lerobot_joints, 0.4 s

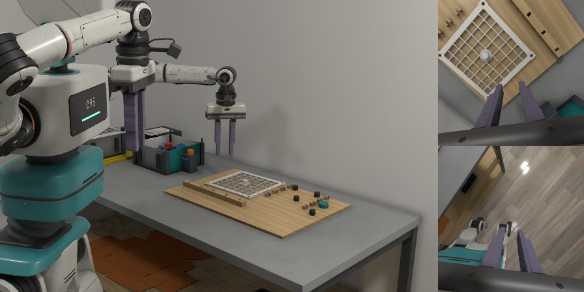R joints 137 44 -98 113 -50 100 -110, 330 -174 1189, 0 0 -100, 0 -100 0, 26. L joints 71 92 -72 89 -89 90 -68, 354 585 957, -1 -1 -100, -91 -41 1, 33. Torso joints 388. Base. Camera 761 -1284 1521, -21 94 -27, 97 23 2
{"right_j1.pos": 136.9, "right_j2.pos": 44.3, "right_j3.pos": -98.2, "right_j4.pos": 112.7, "right_j5.pos": -49.6, "right_j6.pos": 100.1, "right_j7.pos": -110.3, "right_grip.pos": 20, "left_j1.pos": 71.2, "left_j2.pos": 92.5, "left_j3.pos": -71.6, "left_j4.pos": 89.4, "left_j5.pos": -88.8, "left_j6.pos": 90.0, "left_j7.pos": -68.4, "left_grip.pos": 26, "t1.pos": 388.4, "forward.pos": 0.0, "left.pos": 0.0, "turn_left.pos": 0.0}

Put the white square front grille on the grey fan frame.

{"right_j1.pos": 136.9, "right_j2.pos": 44.4, "right_j3.pos": -98.3, "right_j4.pos": 113.0, "right_j5.pos": -49.7, "right_j6.pos": 99.9, "right_j7.pos": -110.2, "right_grip.pos": 20, "left_j1.pos": 75.2, "left_j2.pos": 78.7, "left_j3.pos": -78.3, "left_j4.pos": 81.4, "left_j5.pos": -92.3, "left_j6.pos": 86.7, "left_j7.pos": -70.7, "left_grip.pos": 26, "t1.pos": 389.9, "forward.pos": -0.3, "left.pos": 0.0, "turn_left.pos": 0.0}
